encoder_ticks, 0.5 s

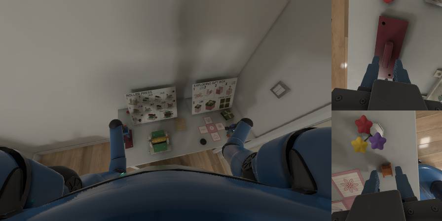R joints 49 22 55 0 -76 35, 388 -570 36, 0 0 -100, -99 -10 0, 34. L joints 14 -1 91 0 -89 -3, 418 297 68, 0 0 -100, 19 -98 0, 30. Torso joints 829. Base. Camera 99 -5 941, 53 -3 -85, -6 -100 0
2605,2294,2673,2047,1180,2448,34,2203,2034,3082,2048,1030,2016,30,829,0,0,2048

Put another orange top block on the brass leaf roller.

2605,2308,2621,2047,1219,2448,34,2203,2034,3082,2049,1031,2016,30,830,0,0,2048
